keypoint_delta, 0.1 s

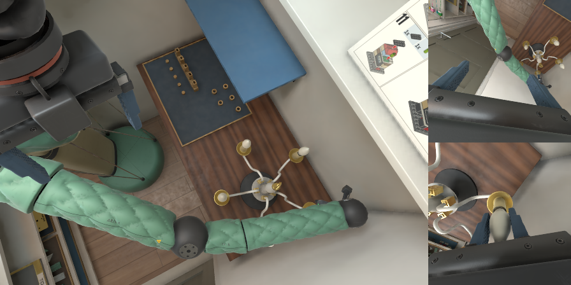R 435 954 -36, -1 100 0, 95 2 -30, 34. L -145 283 67, -3 96 -29, 77 20 61, 110. Base. Camera 1215, 2 97 24, 100 -2 0

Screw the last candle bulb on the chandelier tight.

R500500499514501514487501490 L500500500500500499500500499 B500500500
